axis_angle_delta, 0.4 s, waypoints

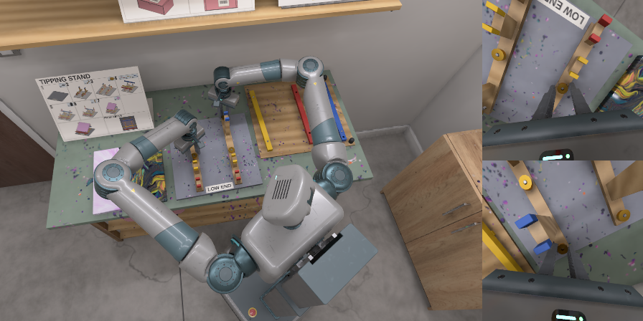R 646 -204 62, 0 1 -100, 90 44 0, 27. L 573 26 53, 0 0 -100, -17 99 0, 37. Base. Camera -43 283 1228, 35 -30 -89, -63 -77 1

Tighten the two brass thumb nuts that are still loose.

right position: -0.1 0.0 -0.2; rotation: 0.06 -1.00 -0.06 0.1; gripper: 0.0
left position: 0.0 0.0 0.0
base: 0.0 0.0 0.0
